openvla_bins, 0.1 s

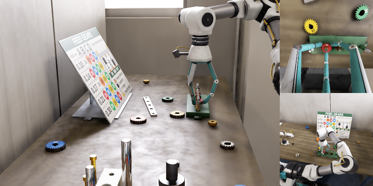R 210 27 1283, 1 96 28, 61 -22 76, 34, tips 0 -23 199, 20 12 199, -21 12 199. Base. Camera 1324, -1 -96 -28

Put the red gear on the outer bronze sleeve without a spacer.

128 128 128 128 128 128 29 128 128 128 128 128 128 128 128 128 128 128 128
